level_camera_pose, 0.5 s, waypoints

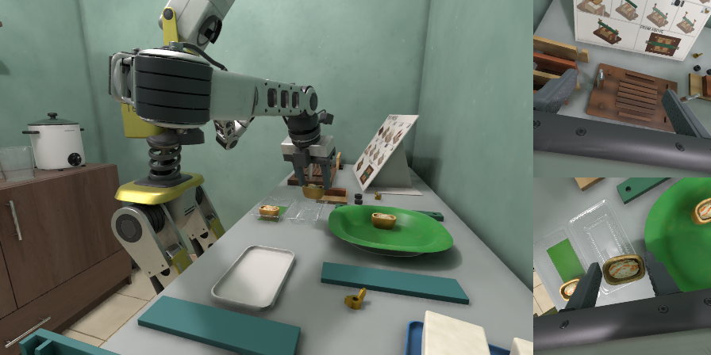R 115 166 640, 23 91 35, 84 0 -55, 56. L 158 28 1225, 73 65 -22, -28 -1 -96, 110. Base. Camera 275, 0 23 97, 100 1 0
R529542410523591535584500445056 L539507556573565478472499404110 B500500500

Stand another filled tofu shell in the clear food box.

R506545426514591540594500467055 B499500500
